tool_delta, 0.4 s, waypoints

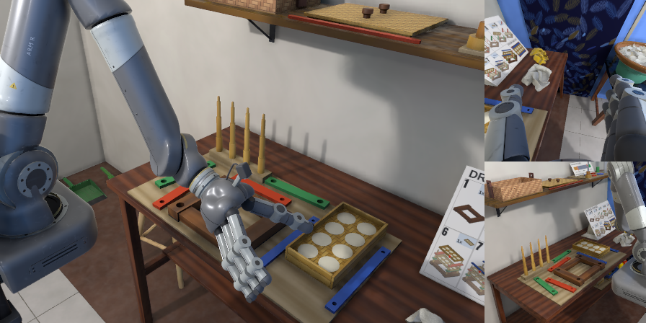R 77 515 533, 75 42 -52, -57 0 -82, 152, tips 0 -92 176, 30 90 178, 0 90 178, -30 90 178. Camera 786, 1 52 85, 100 -2 0

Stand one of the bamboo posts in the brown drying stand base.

R494500503
